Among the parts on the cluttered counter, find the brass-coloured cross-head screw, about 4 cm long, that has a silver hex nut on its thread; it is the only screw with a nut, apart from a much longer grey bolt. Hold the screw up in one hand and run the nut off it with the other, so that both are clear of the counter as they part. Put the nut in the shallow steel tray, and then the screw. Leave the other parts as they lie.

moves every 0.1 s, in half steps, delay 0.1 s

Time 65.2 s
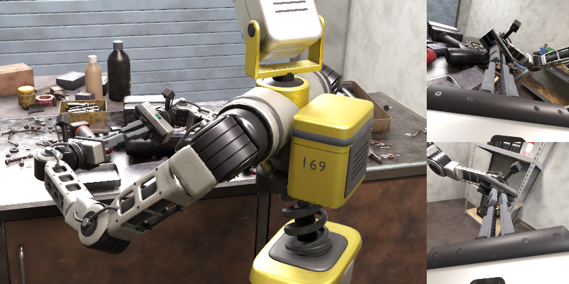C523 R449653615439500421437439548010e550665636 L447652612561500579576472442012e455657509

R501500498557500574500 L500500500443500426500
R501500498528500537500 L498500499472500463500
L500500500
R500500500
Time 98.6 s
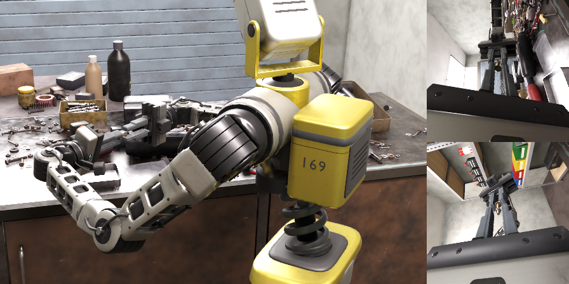C523 R450653616439500421514598488017e555654648 L447652612561500579457584533012e461661515

R500498500429500406500 L500500500573500595500
R500500500429500406500 L502500501571500594500
R500502500429500405500 L500502500571500595500
R500500500428500407500 L500500500573500594500
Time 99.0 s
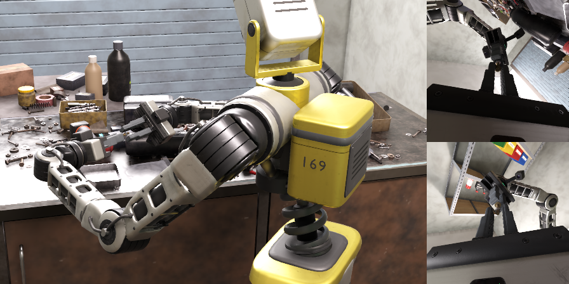C523 R450652616439500421569549447017e555648652 L447653612561500580421512560012e463662516

R502500501427500406500 L500500500573500594500
R500500500427500406500 L500500500571500595500
R500500500429498406500 L500498500571500594500e508502511
R500500500429498406500 L500498500573500595500
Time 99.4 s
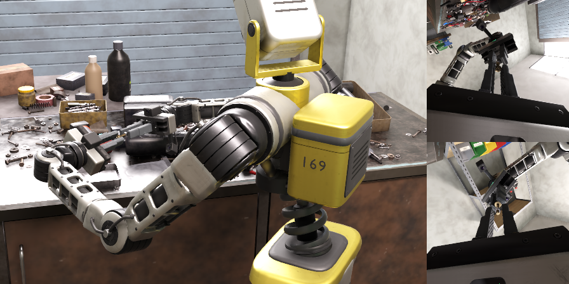C523 R450652616439500421574465443017e555642655 L447652612561500580442431544012e464662517

R501500503445500427483 L502500501557500574500
R500500500472500463500 L500500500528500537500
hold
hold
